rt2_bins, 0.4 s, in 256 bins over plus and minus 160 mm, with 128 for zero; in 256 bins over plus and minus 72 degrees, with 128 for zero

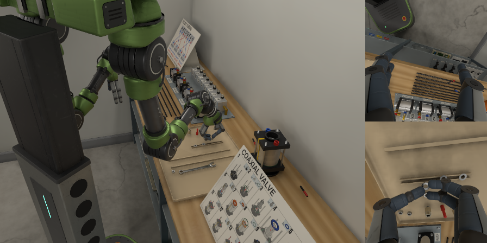R 571 -169 896, -1 0 -100, -81 59 0, 3, tips 0 -11 129, 12 12 131, -12 7 130. L 414 321 1041, 0 0 -100, 42 91 0, 126, tips 0 75 145, 12 -74 147, -12 -74 147. Base. Camera -461 -785 1780, 66 51 -55, 61 -79 1

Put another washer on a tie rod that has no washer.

0 128 127 129 128 128 128 255 128 128 128 128 128 128 128 128 128 128 128 128 128 128 128 0 128 128 128 128 128 128 128 128 128 128 128 128
